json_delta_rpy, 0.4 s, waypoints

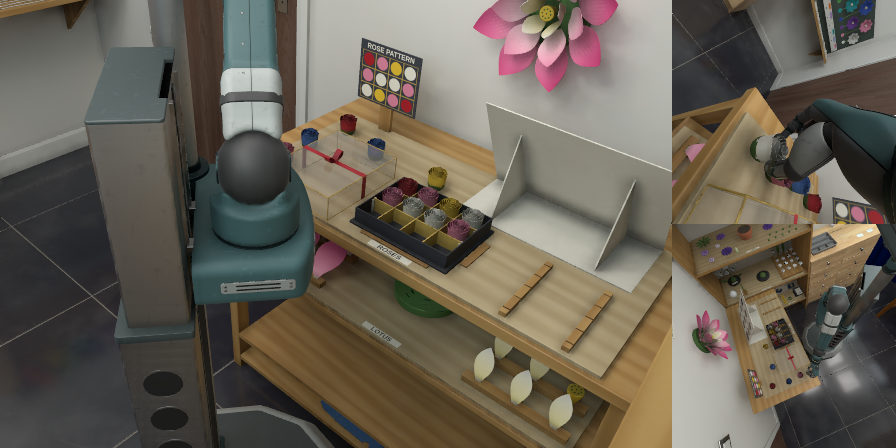R 90 547 72, 39 23 -89, -48 88 1, 26, tips 15 18 124, 15 75 125, 6 44 69. Base. Camera 38 -822 859, 15 79 -59, 99 -15 5

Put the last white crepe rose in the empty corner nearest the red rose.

{"arm": {"position": {"x": 14.6, "y": -13.5, "z": 66.0}, "rotation": {"roll": 0.1, "pitch": -0.1, "yaw": -1.5}, "grip": 0.12, "thumb": {"thumb_x": -0.1, "thumb_y": 3.6, "thumb_z": -0.5}, "index": {"index_x": 0.4, "index_y": -3.6, "index_z": -0.5}, "middle": {"middle_x": 0.0, "middle_y": -0.1, "middle_z": -0.2}}}
